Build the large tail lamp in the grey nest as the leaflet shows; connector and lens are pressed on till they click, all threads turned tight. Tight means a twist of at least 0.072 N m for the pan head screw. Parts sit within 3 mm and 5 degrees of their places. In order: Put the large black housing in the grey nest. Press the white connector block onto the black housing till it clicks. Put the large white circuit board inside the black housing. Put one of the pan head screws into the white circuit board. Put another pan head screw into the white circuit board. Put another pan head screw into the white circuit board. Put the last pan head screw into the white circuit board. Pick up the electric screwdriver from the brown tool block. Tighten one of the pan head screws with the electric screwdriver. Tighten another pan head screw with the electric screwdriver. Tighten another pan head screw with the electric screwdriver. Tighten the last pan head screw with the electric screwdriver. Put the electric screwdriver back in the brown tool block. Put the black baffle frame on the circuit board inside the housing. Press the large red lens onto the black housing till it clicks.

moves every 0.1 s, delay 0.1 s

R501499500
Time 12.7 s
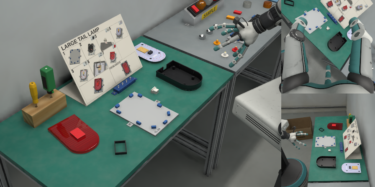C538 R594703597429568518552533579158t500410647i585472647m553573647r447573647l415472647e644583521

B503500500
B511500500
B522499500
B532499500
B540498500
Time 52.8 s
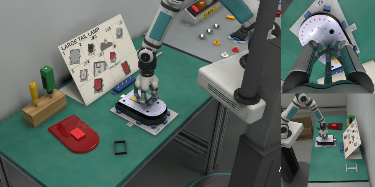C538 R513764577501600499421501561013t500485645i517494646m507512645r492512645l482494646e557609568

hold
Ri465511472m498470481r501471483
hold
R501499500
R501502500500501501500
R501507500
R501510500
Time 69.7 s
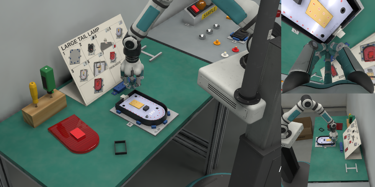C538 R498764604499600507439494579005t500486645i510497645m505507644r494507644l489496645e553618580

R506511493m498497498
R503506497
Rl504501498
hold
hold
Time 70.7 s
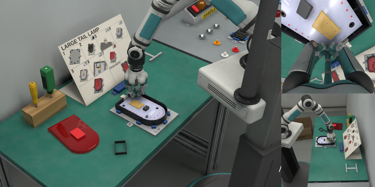C538 R501770600499600508437493578005t500486645i510497645m505507644r494507644l489496645e551620578

R501500500r503498499
hold
hold
hold
R501500500r503497497l505501497
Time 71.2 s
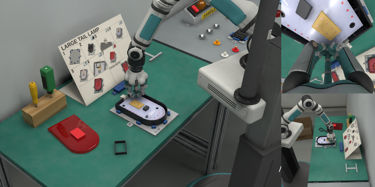C538 R501771600499600508437493578006t500486645i510497645m505507644r494507645l489496645e551620579

Ri496501498m499498499r502498498l504501498
Rt500501500i499501500m500499500r501499500l501500500
Rt500499500i501500500m500501500r500501500l499500500
Rr500501500
Rt500499500m501501500r499501500l499499500
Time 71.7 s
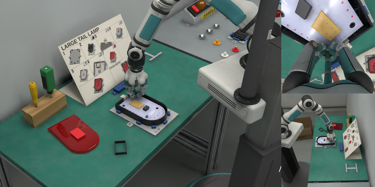C538 R501771600499600508437493578006t500486645i511497646m505508644r493507645l488496645e550620579

R501498499t500499500i501500500
hold
Ri503499500m502503500r499503500l498499500
R502498500t500499501i503499500m503504501r498504501l497500501
Rr498504501l497500501
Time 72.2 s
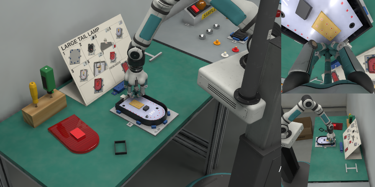C538 R501771600499600508437493578010t500484645i513496646m507509645r492509645l487495646e550620578

Rt500499501i503499501m502503502r498503501
R501498500t500499501m502502502
R500491501m502503502
R499483504t500498500i502499500m503504501r499502500l497499500
R496479515499501500500t500497500i503499500r499503500l497499500
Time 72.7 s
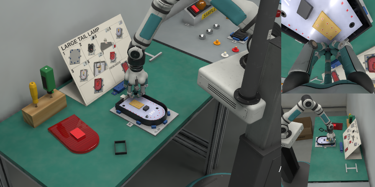C538 R501769600499600508437493578018t500483646i516495646m509513646r490513646l484495646e551619578

R491480528498502500500
R486487543497503499500
R483496551496504499500
R483508551496504500500
R485517544497504500500
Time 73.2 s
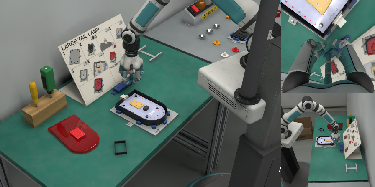C538 R495762618500600503441497581024t500480646i519494646m512516647r489516646l481494646e554621587

R490518530
R495514518500501501500
R499507508500501501500
hold
hold
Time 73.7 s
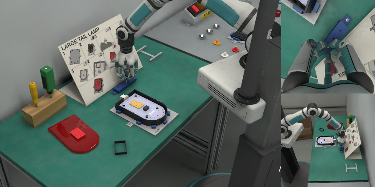C538 R490770633500600500445500583024t500480646i519494647m512516647r489516646l481494646e550633596

R501499499
hold
hold
R501504499
R501509499
R501510499
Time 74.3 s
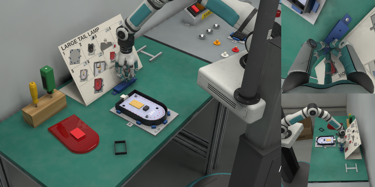C538 R489771632500600500445500583024t500480646i519494647m512516647r489516646l481494646e550634596

R501507500
R502504500
hold
hold
Rt500501500i499500500m499499500r501499500l501500500
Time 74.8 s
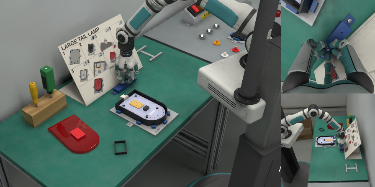C538 R490774632500600500445500583024t500480646i519494646m512516646r489516646l481494646e549636597

Rt500505500i496501500m497496500r502496500l504501500
hold
Rt500505500i495501500m500501500r503496500l504501500
Rt500505500i495502500r503496500l505502500
Rt500504500i495502500m502503500r503496500l505502500
Rt500501499i498501499m498496499r502498499l503501499
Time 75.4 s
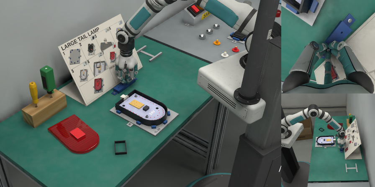C538 R490774632500600500445500583014t500487647i514496647m510515646r492511647l486496647e549636597

Rt500505497i493502496m494490496r504494496l507502496
Rt500505497i493502495m493490496r504494495l507502495
hold
Ri494502497r504495497l505502498
Rl504502498
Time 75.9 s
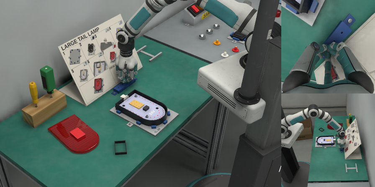C538 R490775632500600500445500583005t500490645i510497645m507509645r494508645l490497645e549637597

hold
hold
R501490496500498500500
R501480490500497501500
R500473476500493502500
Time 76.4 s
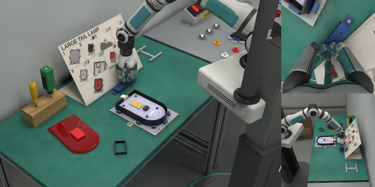C538 R489772631500600500443500582005t500489645i510497645m507509645r494509645l490497645e549635596

R500471460500488502500
R500477446500483502500
R501487438500480502500
R501498436500479503500
R500505437500480503500
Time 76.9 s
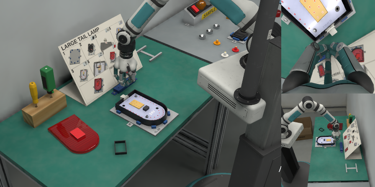C538 R489761605496600500422497563005t500489645i510497645m507509645r494509645l490497645e552621583

R500511447500483502500
R501514460500487502500
R502514477500493502500
R502511490500497501500
R501505497
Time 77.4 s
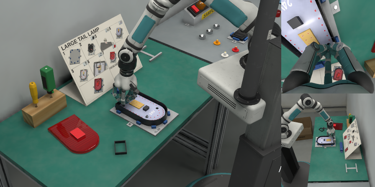C538 R489768583492600500410493543005t500489645i510497645m507509645r494509645l490497645e549620571

hold
hold
hold
R501501500499500500500m498496498r503495497l504500498
R501502500
R501502500
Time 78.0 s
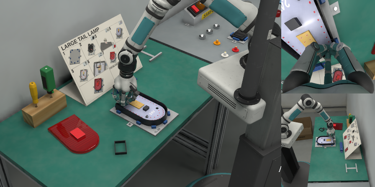C538 R488770583492600499410494542005t500489645i510497645m507509645r494508645l490497645e548621571

R501502500
hold
R501500500
hold
hold
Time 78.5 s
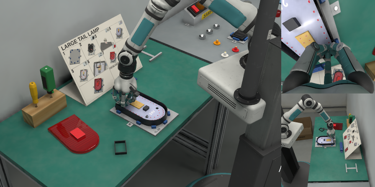C538 R488771583492600499410494542005t500489645i510497645m507509645r494508645l490496645e547622572

hold
R501500500
Ri496501498m498497498r502496498l503501499
Rt500501499i499500499m499499499r501499499l501501499
Rt500499500i501500500m500501500r500501500l499500500
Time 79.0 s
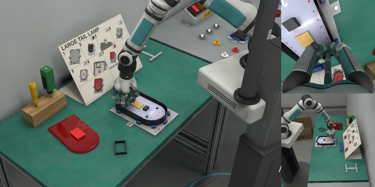C538 R488771583492600499410494542006t500489645i510496645m507509645r493508646l490496646e547623572

Rm501501500r500501500
Rt500499500i501500500r499501500
Rt500499500i501500500m501501500r499501500l499499500
Rt500497500i503499500m501502500r498502500l497499500
Rt500498500m501501500r498503500
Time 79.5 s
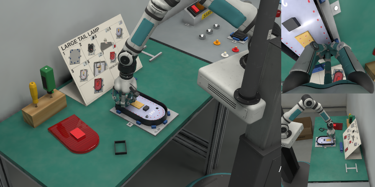C538 R488771583492600499410494542010t500487646i512496645m508511645r493509645l488495646e547623572

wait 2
Ri503499501r498503501
hold
Rr498504502l501500500
R501498499
Ri503500501r498504502
R501498500i503500501
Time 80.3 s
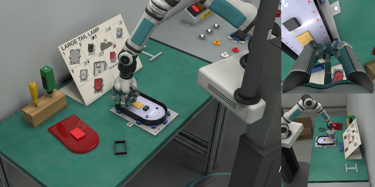C538 R488771583492600499410494542013t500486646i514495645m509511645r491511645l487495646e547622572

hold
Rr499503502
Ri502500501r499502502
R501498500
R501492500
R502485503501500501500t500499500i502500501m501501500r498503501l498500500
R504484512502500505500t500496500i502499500m502503500r498503499l496499500
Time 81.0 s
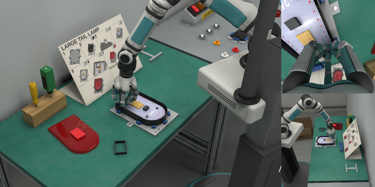C538 R488769583492600499410493542014t500486646i516495646m509511645r491513647l487495646e548621572

R505487523503500509500t500495501m502504501r498502500l495499501
R506488537504500512500i502499500m502504501
R507487548506500513500l497499501
R508490554506501508500m501502501
R508496556505501502500t500499500
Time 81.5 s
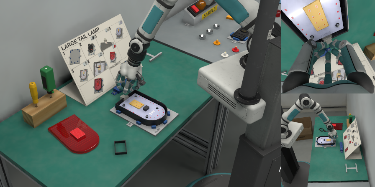C538 R491761605474596507413473541023t500481646i518494646m511515646r488516647l482494646e556614581

R507504557502501495500l499500500
R507512556499500490500
R505515551496500486500
R504516542494500485500
R503512529495501488500
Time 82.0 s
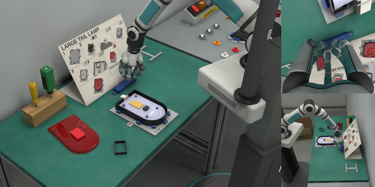C538 R493767631489599504410489542024t500480646i519494646m511516647r488516647l481494646e555623593

R503507518497501492500
R502502509498500496500
hold
R501499499
hold
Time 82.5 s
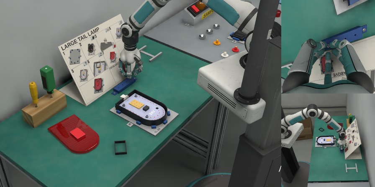C538 R494770638500600499409501542024t500480646i519494646m511516647r488516647l481494646e553633600

hold
hold
R501504500501500500500
R501509499
R501510499
R501507500
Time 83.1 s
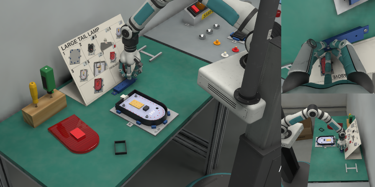C538 R494772638500600500409500542024t500480646i519494646m511516647r488516647l481494646e552634600

R501504500
hold
Rr500501500
Rt500501500i499500500m499499500r501499500l501501500
Rt500505500i496501500m497496500r503496500l504502500
hold
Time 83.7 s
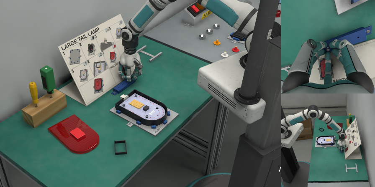C538 R494774638500600500409500542022t500480646i518494646m511515647r489515647l481494647e551636600

Rt500505500i496501500m497496500r501500500l505501500
Rt500505500i496501500m497496500l505501500
Rt500504500i496501500r499502500l505501500
Rt500500499i499500499m499499499r501498499l502500499
Rt500504498i494502497m496495497r505493497l506502497
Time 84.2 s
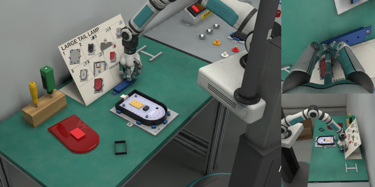C538 R494774638500600500409500542012t500488647i513496647m507510647r490514647l488496647e551636600

Rt500505497i493503496m495493496r507491496l508502496
Rl507502496
Rm496494496
Ri496501498r502496498l506503496
Rl505503497
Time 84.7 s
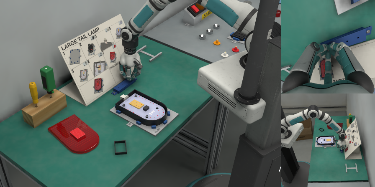C538 R494775638500600500409500542005t500489645i510497645m506508646r494509645l490496645e551636600

hold
Rr502497498
R502497499
R504490496500501500500
R506482491500503500500l506501497
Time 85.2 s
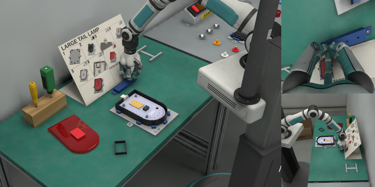C538 R494774638500600500409500543005t500489645i510496645m506508646r494509645l490497645e551636600

R513474477500506500500
R521471462500509500500
R528475451500513500500
R531483444500515500500
R532491442499515500500
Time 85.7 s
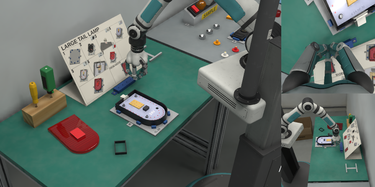C538 R504762620500600501418500557005t500489645i510496645m506508645r494509645l490496646e557619591

R533498441499516500500
R533505441499516500500
R532509443499515499500
R527513452500513499500
R522515462500510500500
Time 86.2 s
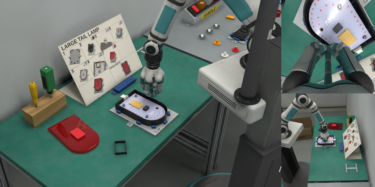C538 R521763588500600500438500578005t500489645i510496645m506508645r494509645l490496645e561608576

R514514477499506500500
R507511490499503500500
R503506497
hold
hold
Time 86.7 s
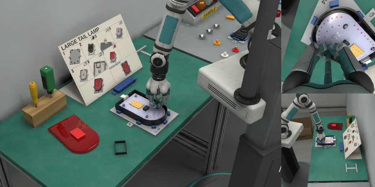C538 R526769579500600500444500583005t500489645i510496645m506508645r494509645l490496645e557610571

R501501500
R501502500i496500498l505503497
R501503500
R501502500
R501501500
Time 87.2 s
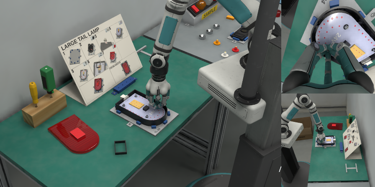C538 R526771579500600500444500583005t500489645i510496645m506508645r494509645l490497646e556611572

R501500500
hold
hold
R501500500
Ri498501499m497496498r501497499l505501498
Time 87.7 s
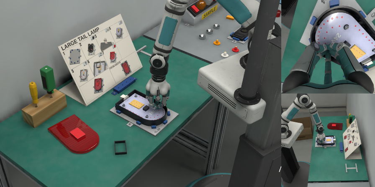C538 R526771579500600500444500583005t500489645i510496645m506508645r494509645l490497646e556611572

Rt500501499i499500499m499499499r500499499l502500499
Rt500499500i501500500m500501500r500501500l499500500
Rr500501500
Rt500499500m501501500l499500500
Rt500499500i501499500r499501500l499500500
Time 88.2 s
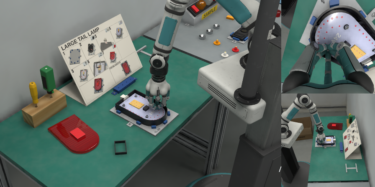C538 R525771579500600500444500583008t500488646i511495645m507509646r493510645l488496646e555612572

Rt500497500i502499500m502502500r498502500l498499500
Ri502499500m502503500l497499500
Rt500497501i503500501m502503500r498502501l497499500
Ri503500501r499502501
Rr499502501
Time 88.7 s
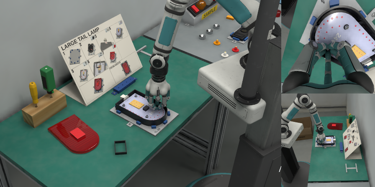C538 R525771579500600500444500583015t500484646i514495646m509513646r491512646l485495646e555612572

Ri502500501
Rt500499500
R501498499
Rl499500501
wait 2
R502488500m500501501
R502477500
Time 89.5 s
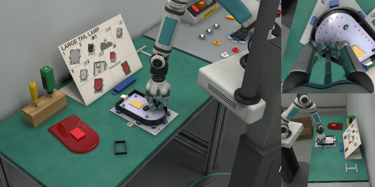C538 R526771579501600500444500583017t500483646i516495647m510513646r490513646l484495647e557610571

R501467500
R501462500
R501465500
R501475500
R501487500500500500500
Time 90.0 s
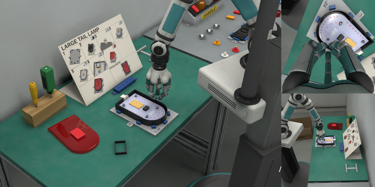C538 R526755579500600500444500583018t500483646i516495647m510514647r490513646l484495647e568600568

hold
R501499500
hold
hold
B499503500
B498509500
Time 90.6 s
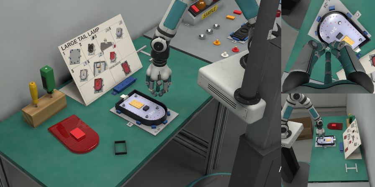C538 R526751579500600500444500583018t500483646i516495647m510514647r490513646l484495647e570598568

B496516500
B495522500
B494528500
B493533500
B491538500
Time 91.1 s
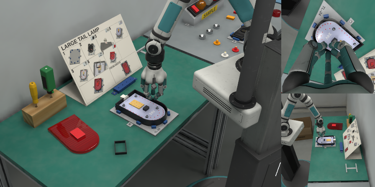C538 R519751572500600500444500583018t500483646i516495647m510514647r490513646l484495647e564598561

B490542500
B490546500
B489549500
B488551501
B488553501
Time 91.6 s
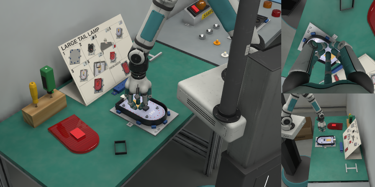C538 R502752555500600500444500583018t500483646i516495647m510514647r490513646l484495647e547598543

B488554500
B488554500
B488553500
B489552500
B489549500
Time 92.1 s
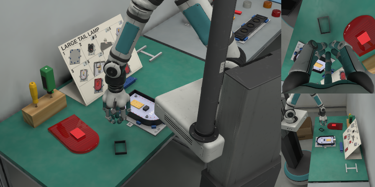C538 R479752531500600500444500583018t500483646i516495647m510514647r490513646l484495647e522598518

B489546500
B490543500
B491539500
B492534501
B494529500
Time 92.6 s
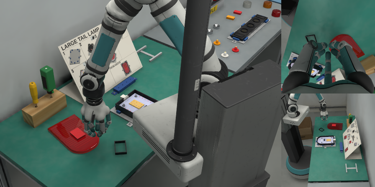C538 R462752513500600500444500583018t500483646i516495647m510514647r490513646l484495647e506598501

B495524500
B496517500
B497511500
hold
hold
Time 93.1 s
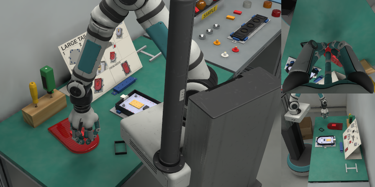C538 R455752506500600500444500583018t500483646i516495647m510514647r490513646l484495647e500598495

hold
hold
hold
R498493504501497502500t500499500i502500500m501501500r499501500l499500500
R495485510501492504500t500495500i505499500m503504500r497504500l495499500
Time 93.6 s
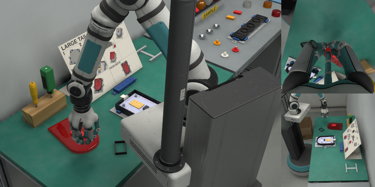C538 R455751506500600500444500583018t500483646i516495647m510514647r490513646l484495647e501597495

R491474518502487506500t500492500i508497500m505506500r495507500l492497500
R487465525504482508500t500489500i510496500m506508500r493509500l490497500
R483458531507478510500t500489500i511496500m507509500r493510500l489496500
R480454534509476510500t500489500i512496500m507510500r492510500l488496500
R478455537510473508500t500489500i512496500m508510500r493510500l488496500
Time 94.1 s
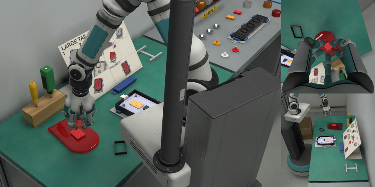C538 R448737518487599505424487564038t500472646i525492646m515521647r484522646l475492647e512591495

R476458540511471505500t500490500i510497500m507509500r494509500l490497500
R474463543512470502500l493498500
R473468545512469499500
R471478548511467496500
R470488550511466494500i501500500
